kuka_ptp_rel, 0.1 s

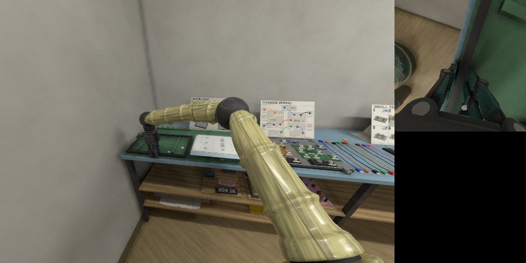R joints 111 0 59 66 -60 -72 -18, 864 166 37, 5 -2 -100, 96 -27 5, 26. Torso joints 486. Base. Head -8 27. Camera 141 -12 544, 88 -12 -46, -13 -99 0

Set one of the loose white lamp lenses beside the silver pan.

GRIP(30.6)
